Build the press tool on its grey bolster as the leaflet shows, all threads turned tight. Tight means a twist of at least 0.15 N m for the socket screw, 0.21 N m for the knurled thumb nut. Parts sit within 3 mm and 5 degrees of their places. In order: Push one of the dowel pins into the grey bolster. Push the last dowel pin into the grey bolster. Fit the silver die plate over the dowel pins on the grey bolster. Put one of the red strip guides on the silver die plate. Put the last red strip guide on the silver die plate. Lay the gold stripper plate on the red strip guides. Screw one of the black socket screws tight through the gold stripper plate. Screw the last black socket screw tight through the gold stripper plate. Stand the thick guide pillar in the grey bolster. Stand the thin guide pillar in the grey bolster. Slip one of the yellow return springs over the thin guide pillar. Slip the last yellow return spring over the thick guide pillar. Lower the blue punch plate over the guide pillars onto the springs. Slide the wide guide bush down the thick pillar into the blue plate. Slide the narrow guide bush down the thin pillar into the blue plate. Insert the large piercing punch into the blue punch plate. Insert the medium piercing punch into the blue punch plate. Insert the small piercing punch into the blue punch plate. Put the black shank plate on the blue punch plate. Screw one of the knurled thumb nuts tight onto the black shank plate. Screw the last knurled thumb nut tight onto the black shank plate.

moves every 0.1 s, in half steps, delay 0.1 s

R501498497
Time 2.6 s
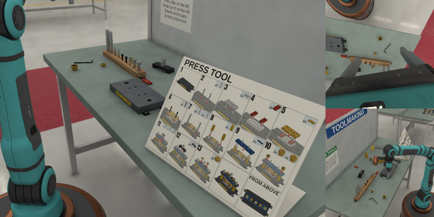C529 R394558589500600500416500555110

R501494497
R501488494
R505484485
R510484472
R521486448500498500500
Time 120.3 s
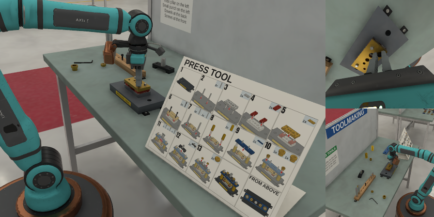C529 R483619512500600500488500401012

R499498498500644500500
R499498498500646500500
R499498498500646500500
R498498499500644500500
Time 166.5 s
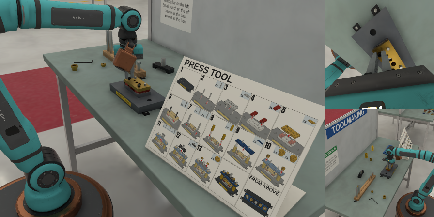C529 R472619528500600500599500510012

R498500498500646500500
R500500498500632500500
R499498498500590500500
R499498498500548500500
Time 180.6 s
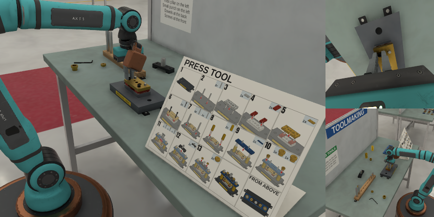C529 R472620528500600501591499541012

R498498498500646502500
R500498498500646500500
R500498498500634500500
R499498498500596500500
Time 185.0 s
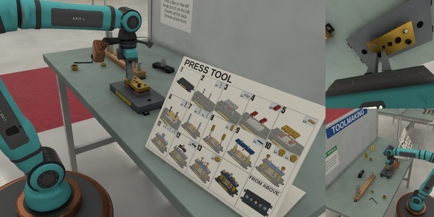C529 R472620528500600501535500406011

R499498497500608500500
R499498498500632500500
R498498498500642500500
R498498498500644500500
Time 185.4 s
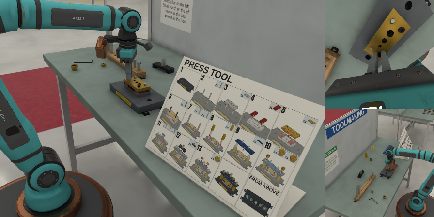C529 R472620528500600500481500402011

R499498498500646500500
R499498498500644500500
R499498498500636500500
R498498499500610500500
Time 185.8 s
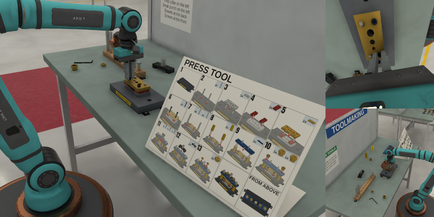C529 R472620528500600499416500446011

R498498499500582500500
R499498497500562500500
R498498498500552500500
R498498498500550500500
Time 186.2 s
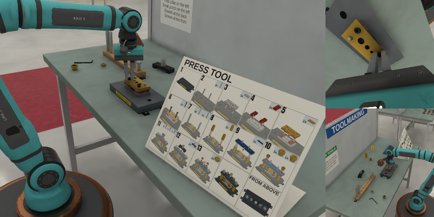C529 R472620528500600500400500490011

R498498498500554500500
R498498498500578500500
R500498498500606500500
R500498498500628500500
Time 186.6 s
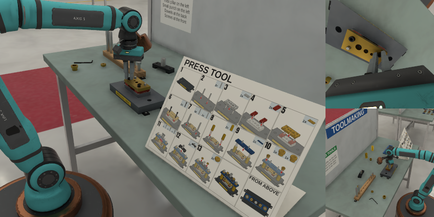C529 R472620528500600500403500525011

R499498498500638500500
R499498498499642498500
R499498498499644498500
R498498499498624499500
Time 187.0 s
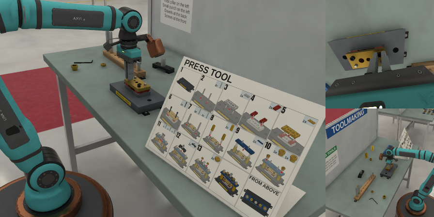C529 R472620528499600500447499585011

R499498497498596499500
R499498498498570499500
R500498498500556500500
R500498498500550500500
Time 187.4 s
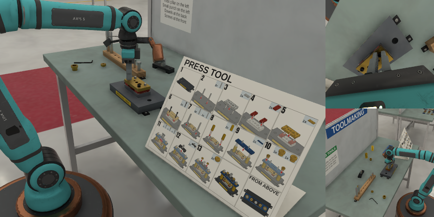C529 R472620528500600500498500600011

R500498498500548500500
R500498498500564500500
R500498498500592500500
R500500498500620500500
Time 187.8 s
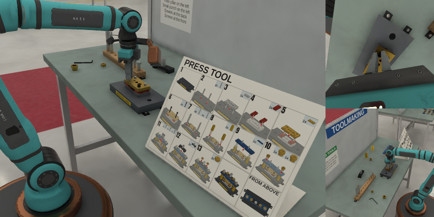C529 R472620528500600500529500596011

R499500498500636500500
R499500498500642500500
R499500499500644500500
R500500497499636502500
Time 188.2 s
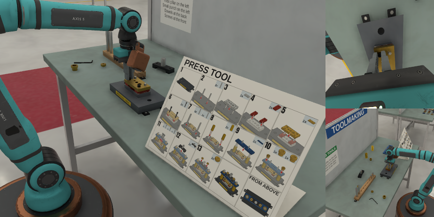C529 R472620528500600501586499551011

R499500497499608502500
R499500498500580500500
R498498498500562500500
R500498498500554500500
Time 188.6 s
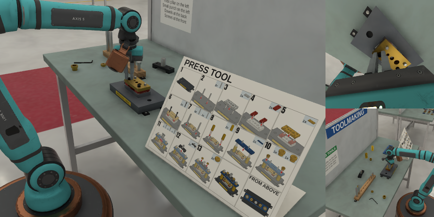C529 R472620528500600500600500494011

R500498498500550500500
R500498498500554500500
R500500498500578500500
R499500498500602500500
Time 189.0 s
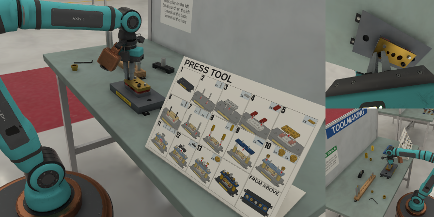C529 R472620528500600500594500465011

R499500498500588500500
hold
hold
R499498499500508500500
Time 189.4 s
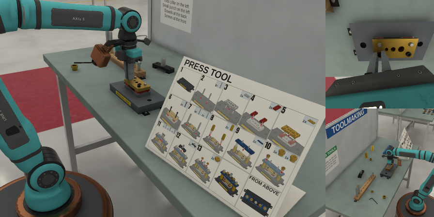C529 R472620528501600500570500429011

hold
hold
hold
R499498499500498500510
R499498499500490500500
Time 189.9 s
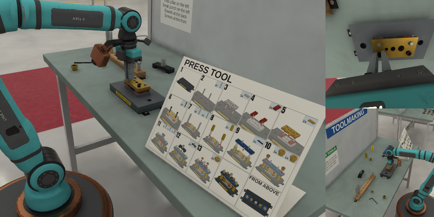C529 R472620528501600500569500428011

R499498499500454500500
R499498499500412500500
R499498499500378500500
R499498498500362500500
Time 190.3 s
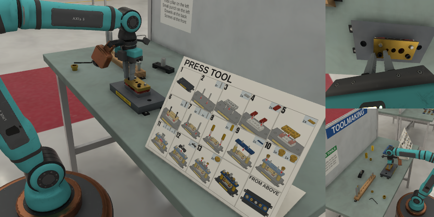C529 R472620528500600500582500443021

R499498498500358500500
R500498498500356500500
R498498498500356500500
R498498498500354500500
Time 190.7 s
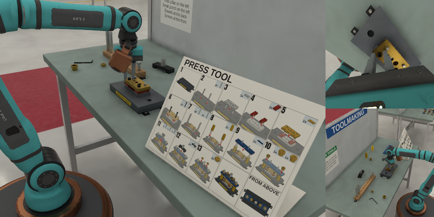C529 R472620528500600500599500516021

R499498497501354498500
R498498499501356498500
R499498499501356499500
R499498498500356500500
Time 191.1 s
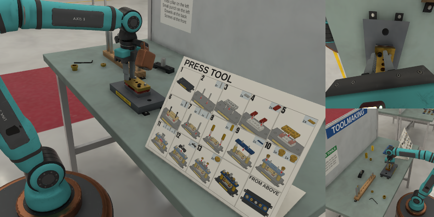C529 R472620528500600500557500582021

R499498498500356500500
R500498498500354500500
R498498498502354500500
R498498498502354500500
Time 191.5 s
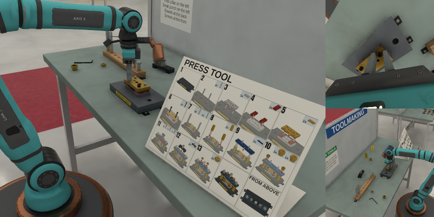C529 R472620528499600500480500598021

R498498499503356499500
R498498499501356498500
R499498499501356499500
R499498498500356500500
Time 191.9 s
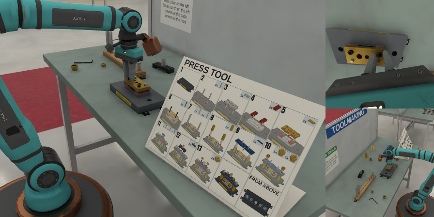C529 R472620528500600500416500554021

R499500498500356500500
R500500498500356500500
R500498498500354500500
R499498498500354502500
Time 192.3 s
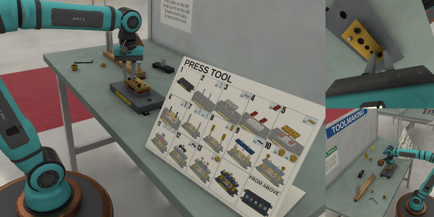C529 R472620528500600500403500477021

R498498499499354502500
R498498499500356500500
R500498500500356500500
R499498498500356500500
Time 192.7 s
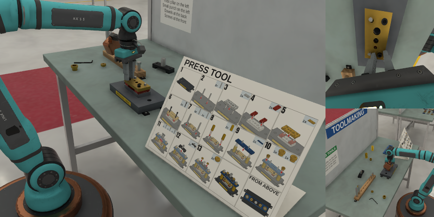C529 R472620528500600500450500414021

R499498498500356500480
R498498498500384500500
R498498498500428500500
R499498498498494500500
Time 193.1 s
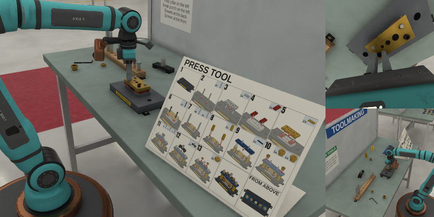C529 R472620528500600500524500403012

R499498497498560499500
R499498497499608502500
R499498498500634500500
R498498498500642500500
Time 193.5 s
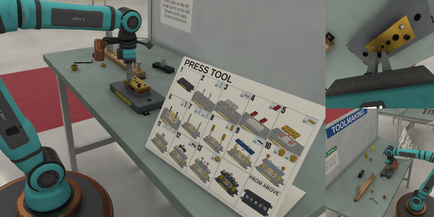C529 R472620528500600500510500400012

R498498498500646500500
R499498498500646500500
R499498498500646500500
R499498498500644500500
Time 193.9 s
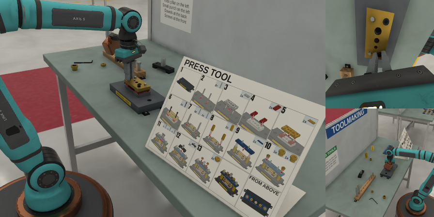C529 R472620528500600500436500423012

R498498499500644500500
R499498497500644500500
R499498498500646500500
R498498498500646500500
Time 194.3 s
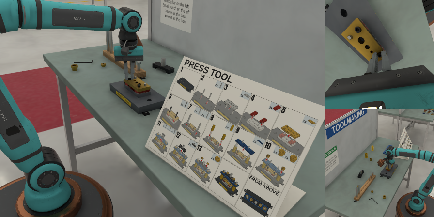C529 R472620528499600500400499493012

R500498498500646498500
R499498498499642498500
R499498498499618498500
R499498499499588499500
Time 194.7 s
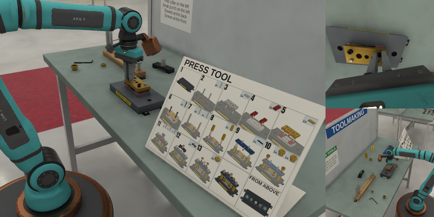C529 R472620528500600500426499567012

R498498499498566499500
R499498497500554500500
R499498497500550500500
R499498497500550500500
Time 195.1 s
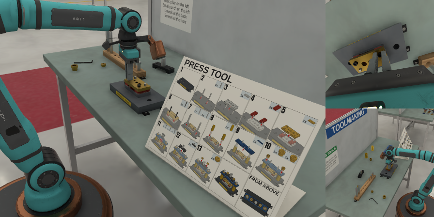C529 R472620528500600500462500592012

R501498498500570500500
R500498498500598500500
R500498498500624500500
R498498498500482500500
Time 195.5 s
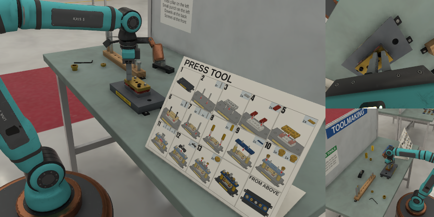C529 R472620528500600500498500600011

hold
hold
R498498498
hold
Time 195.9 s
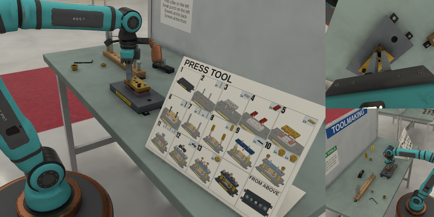C529 R472620528500600500498500600011

R498498498500498500500
R498496498500516500500
R498496498500532500500
R498496498500544500500
